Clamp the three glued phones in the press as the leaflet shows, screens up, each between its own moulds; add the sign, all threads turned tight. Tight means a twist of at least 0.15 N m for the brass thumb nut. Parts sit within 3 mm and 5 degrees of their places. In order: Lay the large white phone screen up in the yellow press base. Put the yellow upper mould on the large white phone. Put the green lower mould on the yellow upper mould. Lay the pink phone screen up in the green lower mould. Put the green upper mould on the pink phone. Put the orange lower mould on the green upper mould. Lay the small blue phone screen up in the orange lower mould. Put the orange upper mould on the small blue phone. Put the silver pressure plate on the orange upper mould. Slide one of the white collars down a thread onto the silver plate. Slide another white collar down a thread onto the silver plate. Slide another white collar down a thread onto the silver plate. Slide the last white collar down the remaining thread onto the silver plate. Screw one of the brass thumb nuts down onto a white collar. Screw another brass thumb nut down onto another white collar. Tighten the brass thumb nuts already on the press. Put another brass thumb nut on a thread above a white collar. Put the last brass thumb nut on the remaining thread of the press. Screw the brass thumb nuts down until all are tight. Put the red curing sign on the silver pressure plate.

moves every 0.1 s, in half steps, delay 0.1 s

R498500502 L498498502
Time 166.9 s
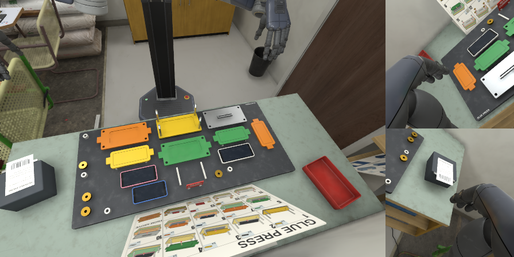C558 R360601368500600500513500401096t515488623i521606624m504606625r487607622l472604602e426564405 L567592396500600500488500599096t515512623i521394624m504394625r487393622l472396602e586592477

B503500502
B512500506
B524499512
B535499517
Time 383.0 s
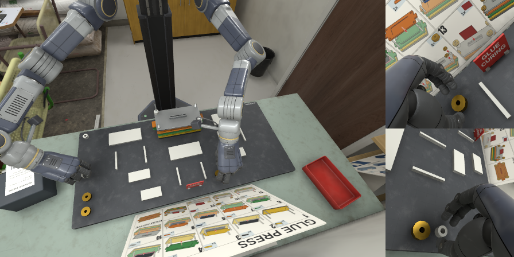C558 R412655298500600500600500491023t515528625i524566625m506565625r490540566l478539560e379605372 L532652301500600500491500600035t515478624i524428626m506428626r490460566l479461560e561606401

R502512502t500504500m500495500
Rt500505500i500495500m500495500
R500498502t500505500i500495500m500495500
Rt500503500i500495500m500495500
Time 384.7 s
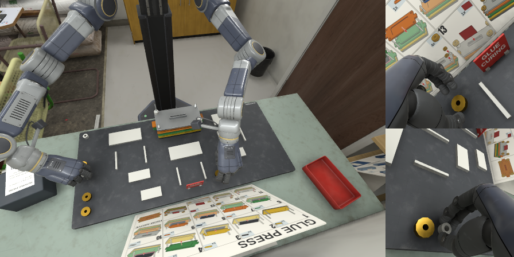C558 R413658297500600500600500491008t516535624i524560625m506558625r490540558l479539553e380605372 L532652301500600500491500600035t515478624i524428626m506428626r490460566l479461560e561606401

hold
R501498504
Rr500502499l500501499
R501490504
R503472504500502500500
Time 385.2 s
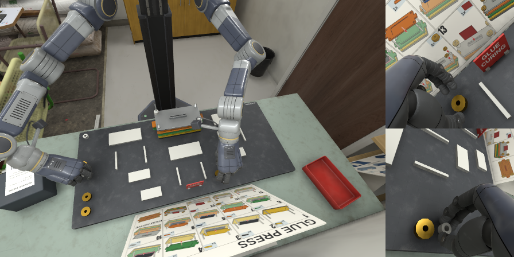C558 R413658297500600500600500491008t516535624i524560625m506558625r490542556l478541551e380605372 L532652301500600500491500600035t515478624i524428626m506428626r490460566l479461560e561606401

R518456514500506500500
R543446532500510500500
R563444548500512500500e469508526
R578450556500514500500e475508524
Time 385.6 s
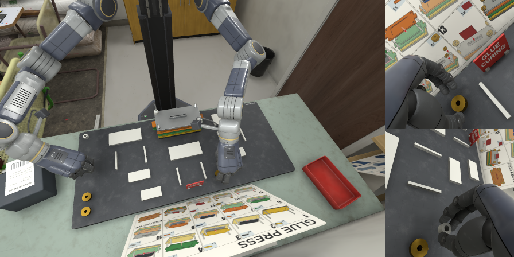C558 R419648302500600500599500485008t516535624i524560625m506558625r490543556l478541551e376606375 L532652301500600500491500600035t515478624i524428626m506428626r490460566l479461560e561606401

R585458561500516500500e485512520 L502498502
R588462562500516500500e492512513
R588466562502514500500e499506504
R589470562502514498500e504502497
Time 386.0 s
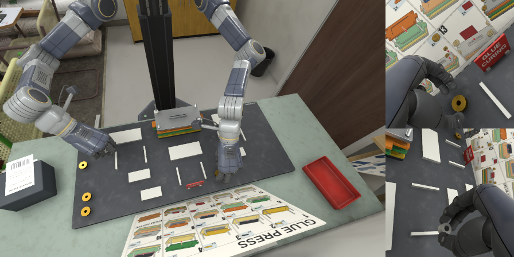C558 R437639315499600500597501474008t516535624i524560625m506558625r490543556l478541551e371608381 L532652301500600500491500600035t515478624i524428626m506428626r490460566l479461560e560605401

R589470562500516498500
R589474562500516500500
R589476562502516500500
R590478564502516498500e528486470
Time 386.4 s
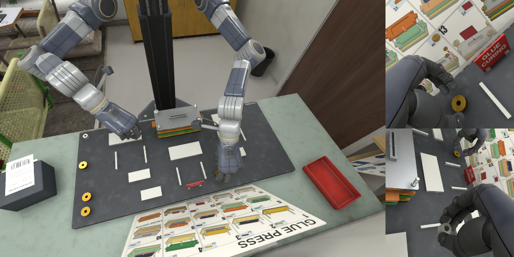C558 R457633328499600500593501463008t516535624i524560625m506558625r490543556l478541551e373608379 L532652301500600500491500600035t515478624i524428626m506428626r490460566l479461560e560606401

R590478564500514498500
R589480562500514500500
R590484564500516500500
R590486564500516498500e569480456
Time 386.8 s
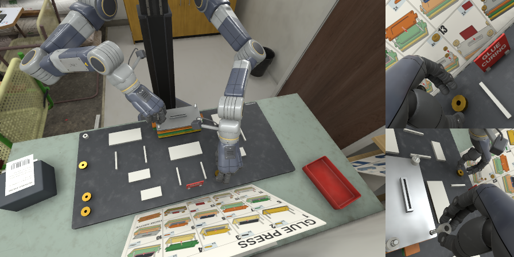C558 R477629342500600500588500453008t516535624i524560625m506558625r490543556l478541551e381605371 L532652301500600500491500600035t515478624i524428626m506428626r490460566l479461560e560606401

R590488564500516498500e581478456
R590492564500516500500e593480459
R588500562500516500500e598484466
R581506557500514500500e596490477
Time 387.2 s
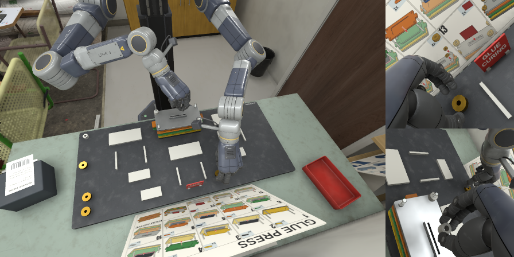C558 R497627356500600500582500443008t516535624i524560625m506558625r490543556l478541551e398600362 L532652301500600500491500600035t515478624i524428626m506428626r490460566l479461560e560605401

R565514547500512498500e581498489
R543524532500508498500
R521522517502506498500
R505510507
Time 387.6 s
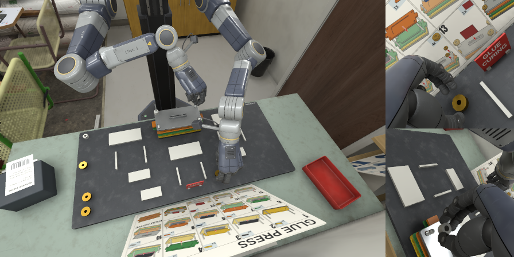C558 R509631365500600500577500436008t516535624i524560625m506558625r490543556l478541551e415600359 L532652301500600500491500600035t515478624i524428626m506428626r490460566l479461560e560606401

R498500502500500500500
R498498502
hold
hold
hold
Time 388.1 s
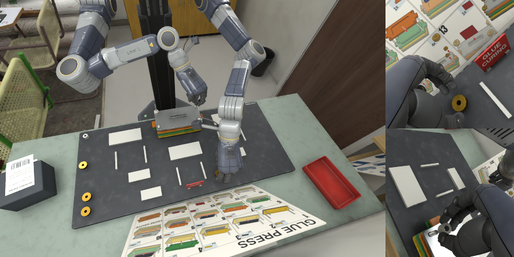C558 R510632365500600500576500436008t516535624i524560625m506558625r490543556l478541551e416600359 L532652301500600500491500600035t515478624i524428626m506428626r490460566l479461560e560606401

R496500501
hold
hold
hold
R501508506
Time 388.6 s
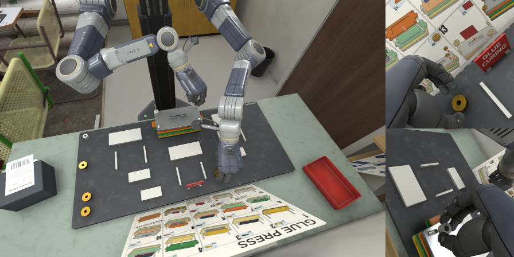C558 R509632365500600500577500436008t516535624i524560625m506558625r490543556l478541551e416601359 L532652301500600500491500600035t515478624i524428626m506428626r490460566l479461560e560606401

R502518512
R501520510
R501514504
R498508500
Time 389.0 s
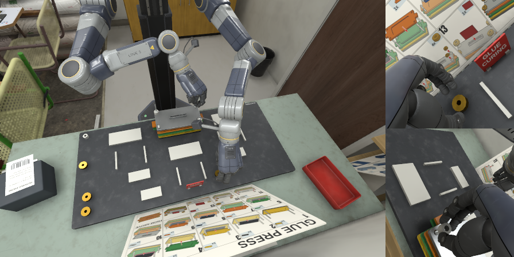C558 R510636366500600500577500436008t516535624i524560625m506558625r490543556l478541551e416602360 L532652301500600500491500600035t515478624i524428626m506428626r490460566l479461560e560606401

R498502502
hold
hold
R498508502
R498518502
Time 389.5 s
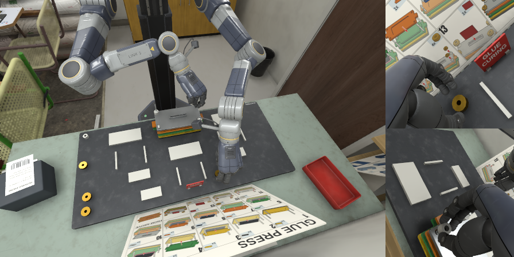C558 R510636366500600500577500436008t516535624i524560625m506558625r490543556l478541551e416603360 L532652301500600500491500600035t515478624i524428626m506428626r490460566l479461560e560606401

R498520500
R498516500
R500510502
hold
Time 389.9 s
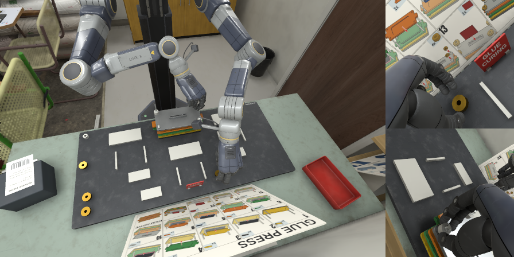C558 R510640366500600500577500436008t516535624i524560625m506558625r490543556l478541551e415606361 L532652301500600500491500600035t515478624i524428626m506428626r490460566l479461560e560606401

hold
hold
Rt500505499i499497499m500497499
R498496502t501500500i500499500m500499500
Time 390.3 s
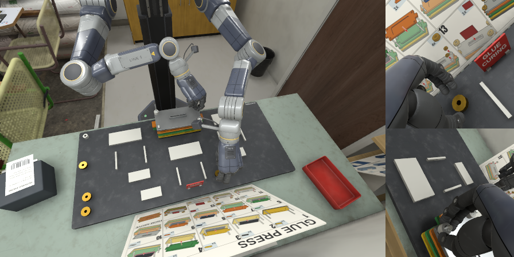C558 R510641366500600500577500436009t516535624i524560625m506558625r490543556l478541551e415606361 L532652301500600500491500600035t515478624i524428626m506428626r490460566l479461560e560606401

Rt500499500i500502500m500502500
R498494500t500498500i500503500m500503500e497490496
R492474499500502500500t500497500i500504500m500504500
R482454499t500493500i500508500m500509500r500499502l500499501
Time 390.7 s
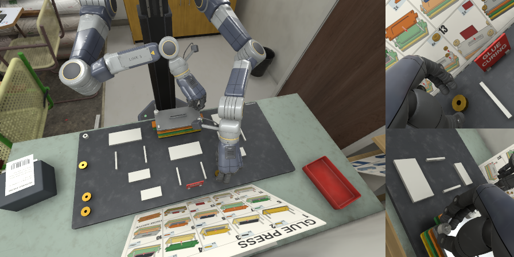C558 R510640366500600500576500435014t516533625i524562626m506560626r490543556l478541551e415605361 L532652301500600500491500600035t515478624i524428626m506428626r490460566l479461560e560606401

R456452490500504500500t499492500m500509500r500499504l501497503
R427460484500506500500m500506500l501498505
R408476479500506500500r500499506e411492514
R402490477500506502500i499500500
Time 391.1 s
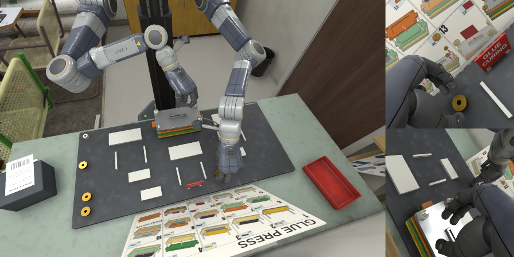C558 R498630363501600500574500433030t515525625i524569626m506569626r490542560l479539555e407602360 L532652301500600500491500600035t515478624i524428626m506428626r490460566l479461560e561606401

R402500477500506502500r500499504l500500502
R402506477500506500500r500500502
R402510475500506500500r500500502l500500502e404518562
R404514477500506502500e408514567
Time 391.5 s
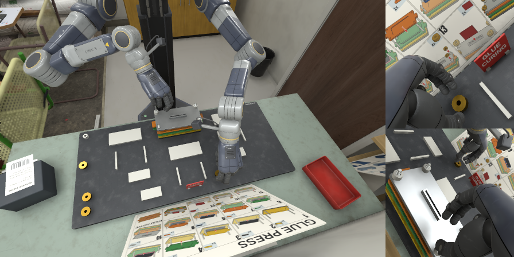C558 R476631357501600500571500429030t515524625i523569626m506570626r490541565l478539557e385604369 L532652301500600500491500600035t515478624i524428626m506428626r490460566l479461560e560606401

R404516477500506502500l501500502e418516576
R404518477500506500500e425518585
R404520477500506500500e434518590
R404522477500508502500e448516588
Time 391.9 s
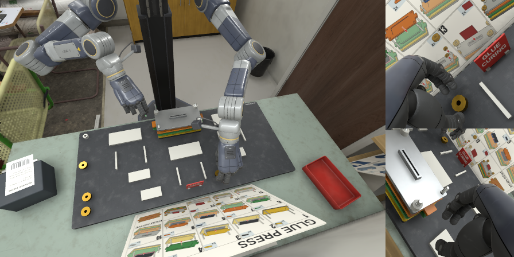C558 R455635351501600500567500426030t515524625i523569626m506570626r490541566l479539559e366608386 L532652301500600500491500600035t515478624i524428626m506428626r490460566l479461560e560606401

R406524477500508502500e457512585
R406524477500506500500e465512584
R406524477500506500500e475510578
R406526477500506502500e481508569
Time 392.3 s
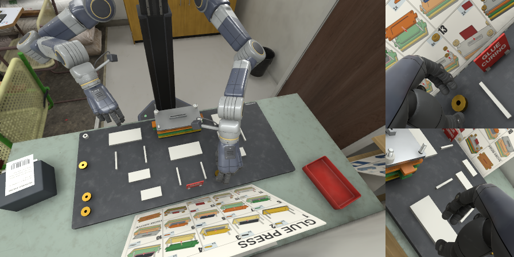C558 R433640346500600500563500423030t515524625i523569626m506570626r490541566l479539559e355611406 L532652301500600500491500600035t515478624i524428626m506428626r490460566l479461560e560606400

R406528477500506502500e488508560
R408528479500508500500e493508553
R414528480498506500500e496506543
R425528482498506502500e498506531
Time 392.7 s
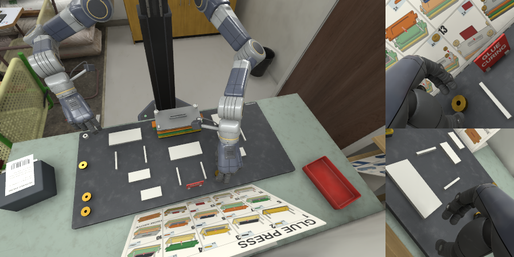C558 R413647340501600500559500419030t515524625i523569626m506570626r490541566l479539559e352613421 L532652301500600500491500600035t515478624i524428626m506428626r490460566l479461560e560605400

R444524488e501506518
R463518493500502500500e502504512
R483510496500502500500
R496502501
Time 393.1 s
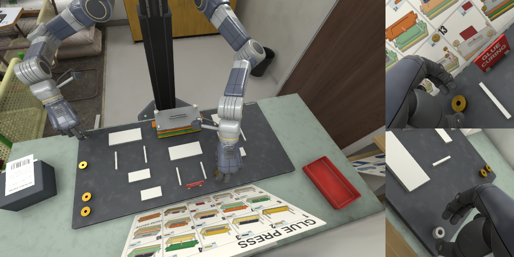C558 R401652337500600500557500418030t515524625i523569626m506570626r490541566l479539559e352615426 L532652301500600500491500600035t515478624i524428626m506428626r490460566l479461560e560606400

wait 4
R502498502
hold
hold
hold
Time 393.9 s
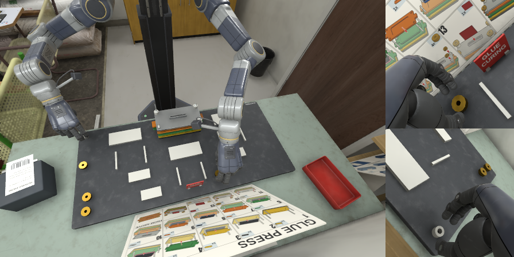C558 R401652337500600500557500418030t515524625i523569626m506570626r490541566l479539559e353615426 L532652301500600500491500600035t515478624i524428626m506428626r490460566l479461560e560606400

R502510502t500507500i500495500m500494500
R502524502
R502528502t500506500i500494500m500494500
R504524501t500506500i500494500m500494500
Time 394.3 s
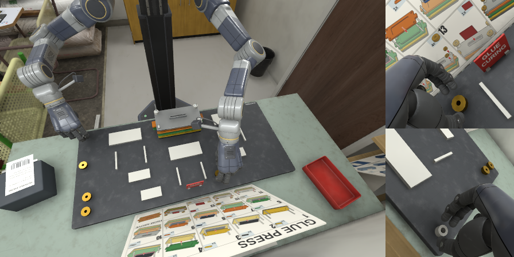C558 R402655337500600500557500418020t515530625i523565626m506564626r490541566l479539559e353616427 L532652301500600500491500600035t515478624i524428626m506428626r490460566l479461560e560606400

R502514502t500506500i500494500m500494500
Rt500506500i500494500m500494500
Rt500501499i500494500m500499499
Rt500505498i500498499m500496498
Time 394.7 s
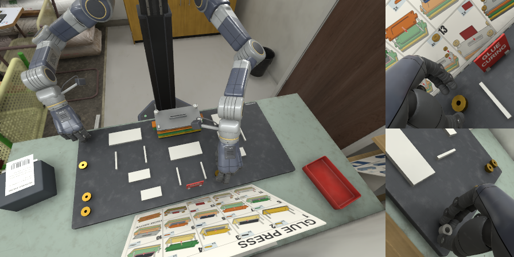C558 R402658337500600500557500418011t515533626i524559626m506560627r490541566l479539559e354618427 L532652301500600500491500600035t515478624i524428626m506428626r490460566l479461560e560606400

Rt501510497i499497498m500494497r500500498l500501499
Rt501513497r500500497l500500497
Rt501512497
Rt500510497r500500497l501500497
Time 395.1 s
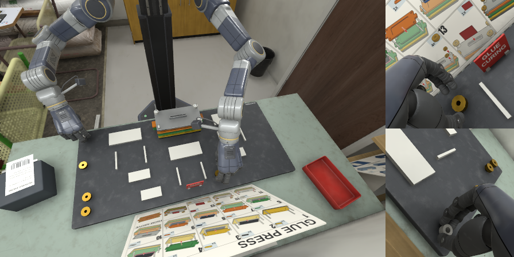C558 R402658337500600500557500418010t515534625i524558625m507560626r490541564l479539557e354618427 L532652301500600500491500600035t515478624i524428626m506428626r490460566l479461560e560606400

Ri499496499r500500497
hold
Rr500500497l500500498
hold
hold
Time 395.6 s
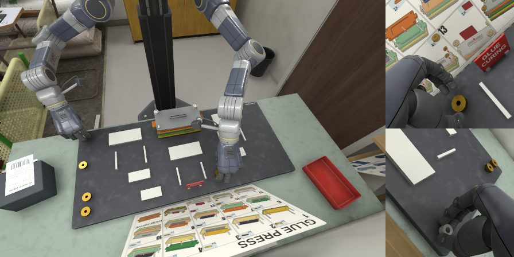C558 R402658337500600500557500418010t515534625i523558625m507560626r490540560l479539555e354618427 L532652301500600500491500600035t515478624i524428626m506428626r490460566l479461560e560606400

R502486502r500501498l500501498
R508472501
R531464502500496500500
R557462504500492500500r499501499l500501499
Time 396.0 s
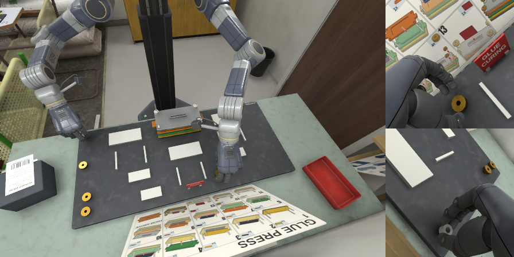C558 R403655337500600500557500418010t515534625i523558625m507560626r490541558l479540552e354617426 L532652301500600500491500600035t515478624i524428626m506428626r490460566l479461560e560606400

R579458503500492500500e496480444
R589458502500492500500e502478431
R593460501500490500500e510480424
R595462503500490500500e517482419
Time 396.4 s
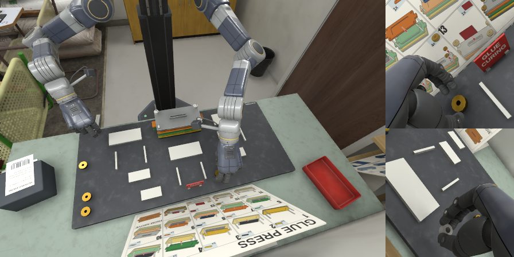C558 R418647337500600500562500421010t515534625i523558625m507560626r490542557l478541551e353613415 L532652301500600500491500600035t515478624i524428626m506428626r490460566l479461560e560606400

R596464505500490500500e523482416
R595464503498490498500e531480417
R597464503498490498500e539480416
R595468503500490500500e548476412
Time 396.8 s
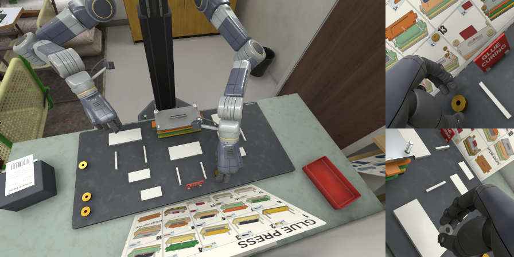C558 R439639337500600500568500426010t515534625i523558625m507560626r490542557l478541551e358609397 L532652301500600500491500600035t515478624i524428626m506428626r490460566l479461560e560606400

R595470503500490500500e555476416
R597472503500492498500e564474420
R591478503500492498500
R581486505500492500500
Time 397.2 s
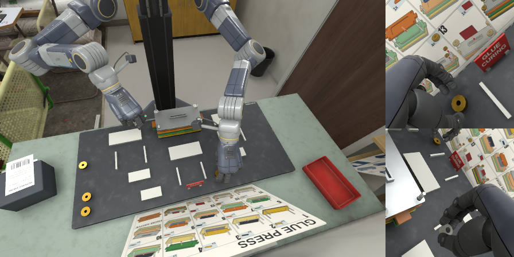C558 R461632337500600500573500431010t515534625i523558625m507560626r490542557l478541551e370603379 L532652301500600500491500600035t515478624i524428626m506428626r490460566l479461560e560606401

R561498504498494500500
R539508503498496498500
R516508502
R504502501
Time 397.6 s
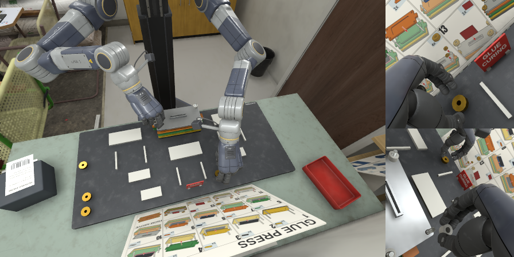C558 R475632338500600500576500435010t515534625i523558625m507560626r490542557l478541551e380602370 L532652301500600500491500600035t515478624i524428626m506428626r490460566l479461560e560606401

hold
hold
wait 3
R498500502
hold
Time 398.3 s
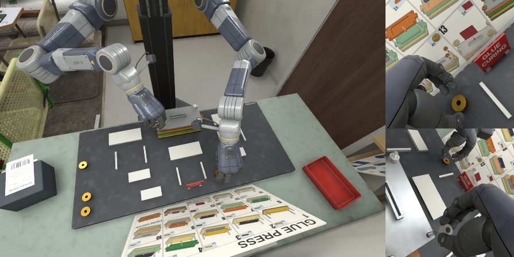C558 R475632338500600500576500435010t515534625i523558625m507560626r490542557l478541551e381602370 L532652301500600500491500600035t515478624i524428626m506428626r490460566l479461560e560606401

hold
hold
R503508510
R504518518
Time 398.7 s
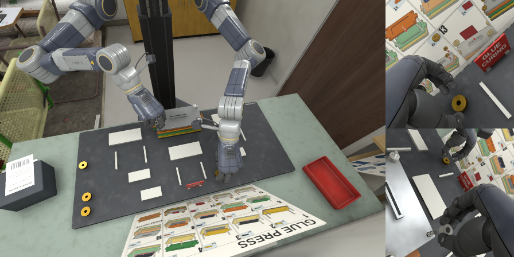C558 R475632338500600500576499435010t515534625i523558625m507560626r490542557l478541551e381602370 L532652301500600500491500600035t515478624i524428626m506428626r490460566l479461560e560606401

R504520514
R501516506
R500508502e502494498
R500502502e503490495
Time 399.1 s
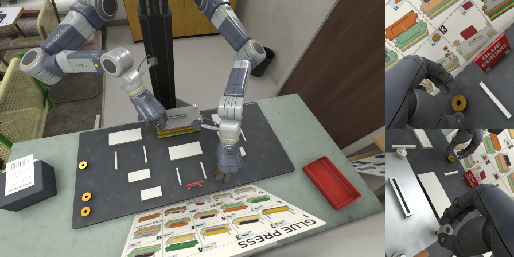C558 R476637340500600500576500435010t515534625i523558625m507560626r490542557l478541551e381605372 L532652301500600500491500600035t515478624i524428626m506428626r490460566l479461560e560606401

Re504496497
hold
R500500502
R500508502
R498518502
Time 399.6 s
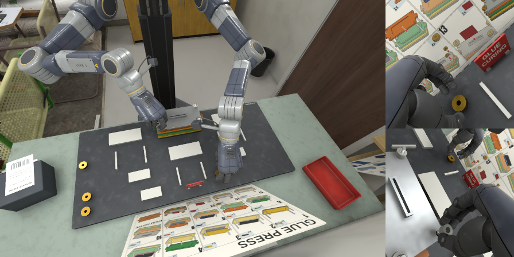C558 R476637340500600500576500435010t515534625i523558625m507560626r490542557l478541551e380604371 L532652301500600500491500600035t515478624i524428626m506428626r490460566l479461560e560606401

R498520502
R500516502
R500508502
hold
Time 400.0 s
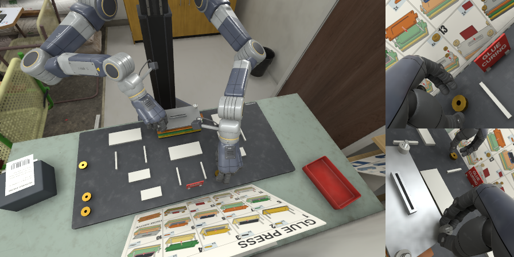C558 R476641340500600500576500435010t515534625i523558626m507560626r490542557l478541551e380606373 L532652301500600500491500600035t515478624i524428626m506428626r490460566l479461560e560606401

hold
Rt500505499i500498500m500497499
R500498502t500499500i500499500m500499500
Rt500498500i500501500m500501500
